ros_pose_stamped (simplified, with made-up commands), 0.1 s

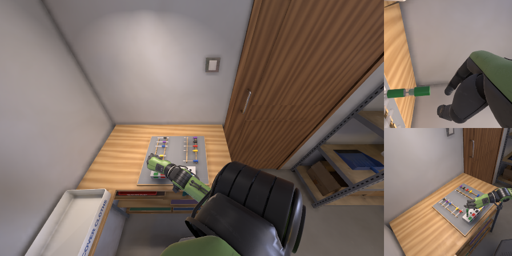R 496 -235 165, 76 -45 -47, 64 66 39, 10, tips 15 29 124, 15 65 125, 7 43 74, -10 40 66. Base. Head -51 44. Camera 102 -64 759, 45 -56 -69, -78 -63 0
pose: {position: {x: 0.4961, y: -0.2353, z: 0.1653}, orientation: {x: 0.410, y: 0.753, z: -0.021, w: 0.514}}
gripper: {position: 0.0100}
thumb: {thumb_x: 0.0151, thumb_y: 0.0290, thumb_z: 0.1245}
index: {index_x: 0.0152, index_y: 0.0650, index_z: 0.1251}
middle: {middle_x: 0.0066, middle_y: 0.0431, middle_z: 0.0735}
ring: {ring_x: -0.0100, ring_y: 0.0403, ring_z: 0.0660}
base: {forward: 0.0000, left: 0.0000, turn_left: 0.000}
head: {pan: -0.888, tilt: 0.768}

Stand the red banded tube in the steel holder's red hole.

pose: {position: {x: 0.5016, y: -0.2531, z: 0.1486}, orientation: {x: 0.529, y: 0.752, z: 0.067, w: 0.389}}
gripper: {position: 0.0101}
thumb: {thumb_x: 0.0153, thumb_y: 0.0288, thumb_z: 0.1245}
index: {index_x: 0.0150, index_y: 0.0647, index_z: 0.1250}
middle: {middle_x: 0.0064, middle_y: 0.0431, middle_z: 0.0731}
ring: {ring_x: -0.0100, ring_y: 0.0404, ring_z: 0.0661}
